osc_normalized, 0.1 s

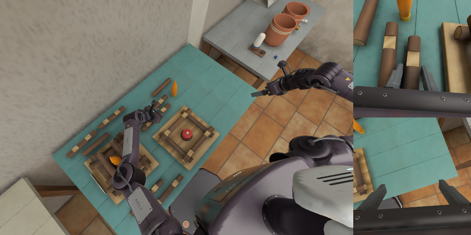R 360 -481 266, 43 5 -90, 3 -100 -4, 110. L 622 -26 19, 18 -64 -74, -96 -27 0, 37. Base. Camera 231 167 964, 30 -25 -92, -54 -84 5

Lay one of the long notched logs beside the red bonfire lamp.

[0.000, 0.000, 0.000, 0.000, 0.000, 0.000, -1.00, 0.000, 0.000, 0.000, 0.000, 0.000, 0.000, 1.00, 0.000, 0.000, 0.000]
